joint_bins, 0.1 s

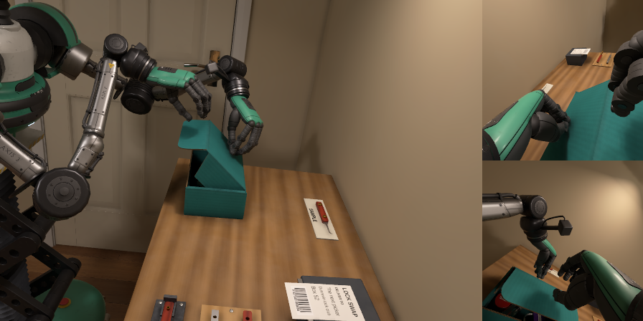R joints 54 9 -46 126 -9 -107 47, 499 -5 218, 47 1 -88, 88 -6 47, 25, tips 15 27 124, 21 67 125, 4 67 126, -13 67 122, -28 69 110. L joints 65 13 -30 75 61 -84 1, 601 14 126, -23 -29 -93, -77 64 -1, 0, tips 14 -42 123, 22 -50 125, 4 -50 125, -13 -51 122, -28 -53 110. Torso joints 229. Base. Camera 567 -893 532, 5 90 -43, 99 0 12

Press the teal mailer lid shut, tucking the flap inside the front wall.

132 132 126 127 139 129 130 66 128 128 128 128 128 128 128 128 128 128 128 128 128 128 128 128 128 128 128 128 128 128 0 128 128 128 128 128 128 128 128 128 128 128 128 128 128 128 128 128 128 128
